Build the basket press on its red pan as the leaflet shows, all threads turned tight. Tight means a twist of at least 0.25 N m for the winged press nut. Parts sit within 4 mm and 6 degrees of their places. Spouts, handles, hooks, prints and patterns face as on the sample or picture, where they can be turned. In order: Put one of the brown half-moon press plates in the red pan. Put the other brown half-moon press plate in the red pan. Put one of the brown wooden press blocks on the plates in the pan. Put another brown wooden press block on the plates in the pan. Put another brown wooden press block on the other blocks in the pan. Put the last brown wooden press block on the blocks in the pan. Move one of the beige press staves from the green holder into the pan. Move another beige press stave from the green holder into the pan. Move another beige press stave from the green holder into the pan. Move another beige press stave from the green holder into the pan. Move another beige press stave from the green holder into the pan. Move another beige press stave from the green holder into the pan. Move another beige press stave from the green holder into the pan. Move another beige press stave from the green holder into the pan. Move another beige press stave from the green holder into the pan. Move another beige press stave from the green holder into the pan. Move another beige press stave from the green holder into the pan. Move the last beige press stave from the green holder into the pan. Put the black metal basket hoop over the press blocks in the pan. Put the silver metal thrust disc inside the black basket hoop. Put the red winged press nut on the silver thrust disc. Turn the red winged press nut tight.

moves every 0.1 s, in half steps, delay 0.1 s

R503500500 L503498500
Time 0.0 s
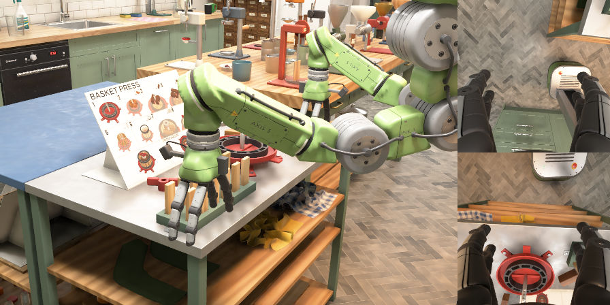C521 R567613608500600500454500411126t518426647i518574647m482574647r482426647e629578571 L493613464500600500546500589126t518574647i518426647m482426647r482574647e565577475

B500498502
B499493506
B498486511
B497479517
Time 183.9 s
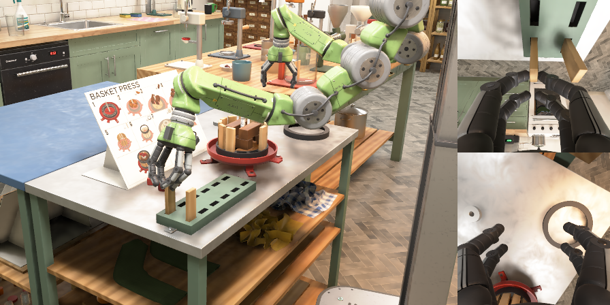C521 R551607729501598519600501490089t519448647i518553647m482553647r482448647e613571679 L466626534476589461585500447010t518512647i518487647m482489646r482509647e557585566

Lm500505500r500495500
Lm500505500
Lt500496499i500507498m500505498r500494497
Lt500489496i500516494m500514493r500485492
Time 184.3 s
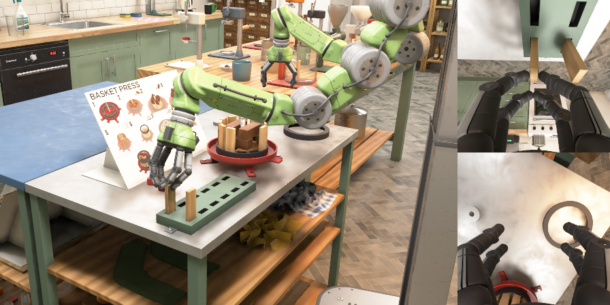C521 R551607729501598519600501490089t519448647i518553647m482553647r482448647e613571679 L466627534476589461585500447011t518513646i518487646m482493647r482506647e557585566

Lt500499500i500501500m500503499r500498499
Lt500495498i500507497m500510496r500490496
L504496502t500489495i500516493m500519491r500481491
Lt500484492i500524488m500525486r500474485
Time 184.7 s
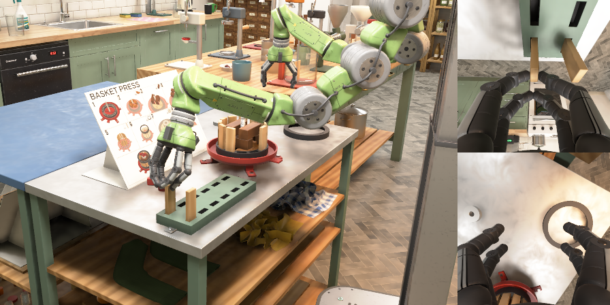C521 R551607729501598519600501490089t519448647i518553647m482553647r482448647e613571679 L466626534476589461585500447008t518512646i518488646m482494647r482505647e557585566

L503498501i500523488
Lt500484493m500525486
Li500522489
L502490499
L503478501
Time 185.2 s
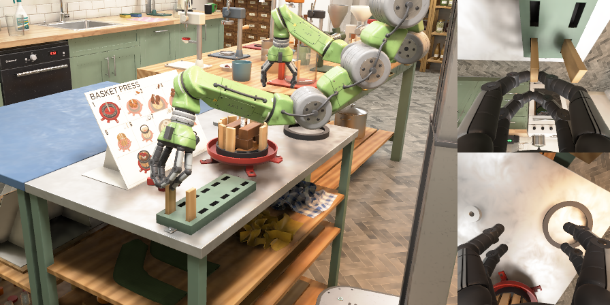C521 R551607729501598519600501490089t519448647i518553647m482553647r482448647e613571679 L466626534476589461585500447006t518511646i518489646m482494646r482504647e557585566

L503466501
L504462502
L510460515500504500500
L520460535500512500500
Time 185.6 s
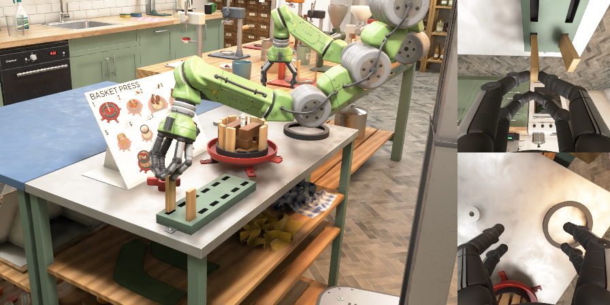C521 R551607729501598519600501490089t519448647i518553647m482553647r482448647e613571679 L467619535475589462584500446006t518511646i518489646m482494646r482504647e557584566

L534466557500518500500
L542472578502524499500
L549478589502528499500
L551482596500530500500
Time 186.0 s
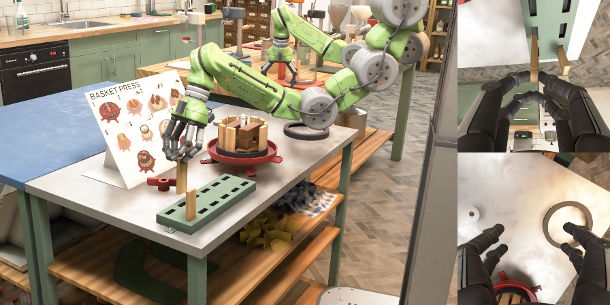C521 R551607729501598519600501490089t519448647i518553647m482553647r482448647e613571679 L473613548470589466575500434006t518511646i518489646m482494646r482504647e562586570

L552488597500532500500
L551490596501532497500
L550492594501530497500
L551494596502532499500
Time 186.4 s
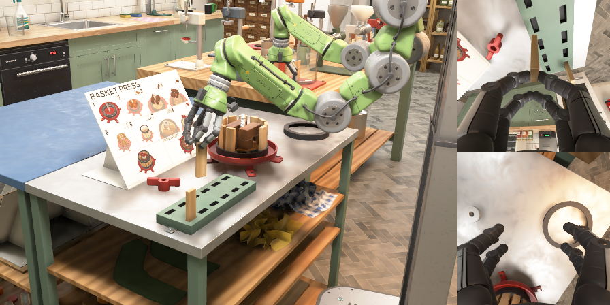C521 R552607729501598519600501490089t519448647i518553647m482553647r482448647e613571679 L484610569463589473558500419006t518511646i518489646m482494646r482504647e573591575

L553494595502532499500
L553494595502532499500
L551494596500532500500
Re498502501 L549496597500532500500e531496511
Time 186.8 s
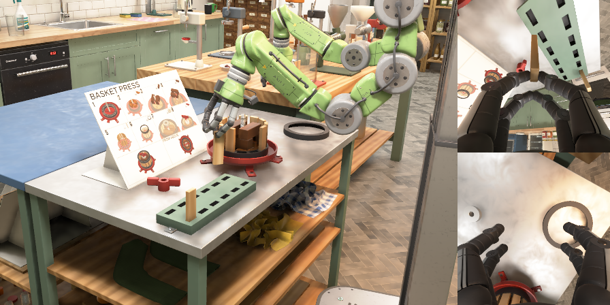C521 R552607729501598519600501490089t519448647i518553647m482553647r482448647e613571679 L496609592457589484535500406006t518511646i518489646m482494646r482504647e584593579

L548498595501532497500
L548502595502532499500
L545506594502532499500
L541510592502532499500
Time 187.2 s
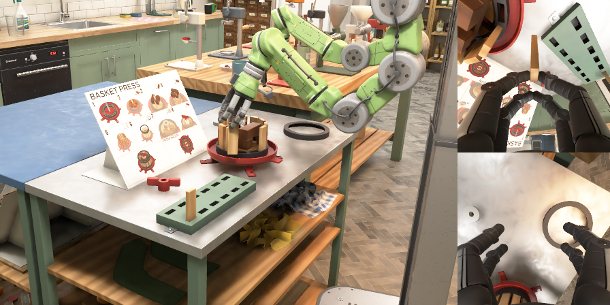C521 R552607730501598519600501490089t519448647i518553647m482553647r482448647e613571679 L506609613455589494512500401006t518511646i518489646m482494646r482504647e590593582

L533512579500528500500
L522512557501520502500
L514508534503512501500
L506502513
